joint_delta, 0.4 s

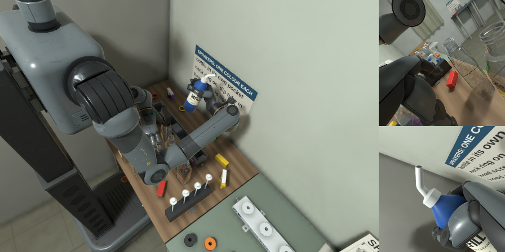R joints 5 15 8 99 112 -89 32, 464 -115 349, -53 80 28, 80 59 -16, 14, tips 17 28 121, 25 64 122, 6 52 122, -14 59 119. L joints -4 17 -53 114 57 -68 -64, 233 -120 110, -12 -32 -94, 34 88 -34, 96, tips 17 13 122, 29 -106 123, 6 -107 125, -18 -107 121. Torso joints 785. Base. Camera -44 -591 907, 48 43 -77, 74 -66 9

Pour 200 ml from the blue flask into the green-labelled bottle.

R346502504669576480601486t501519495i500494499m500495498r500498500 L500500500500499500500500t500500500i500500500m500500500r500500500 B500500500
